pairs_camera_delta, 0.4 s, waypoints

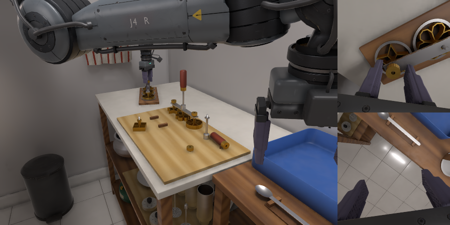R 184 60 313, 11 86 49, 96 4 -28, 94. L -130 -199 1382, 3 92 38, -53 34 -78, 39. Base. Camera 417, -3 -92 -38

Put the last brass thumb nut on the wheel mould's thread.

L: position x=+0 y=-24 z=-18 rotation rx=-0.4 ry=-13.5 rz=-6.0
